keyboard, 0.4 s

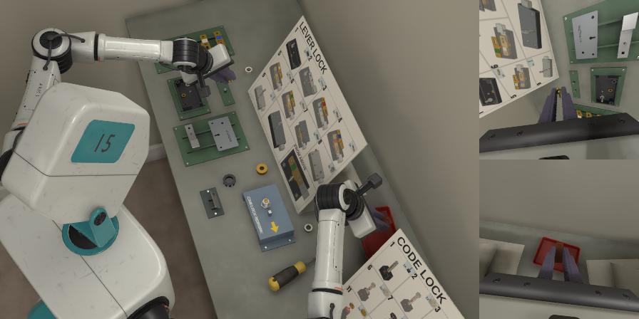R 326 1470 728, 55 82 18, 31 0 -95, 19. L -48 1418 1140, 36 84 40, -86 47 -20, 12. Base. Camera 1546, -1 85 53, 100 1 0

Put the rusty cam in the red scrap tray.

R> f35 w1 x19 L> x12
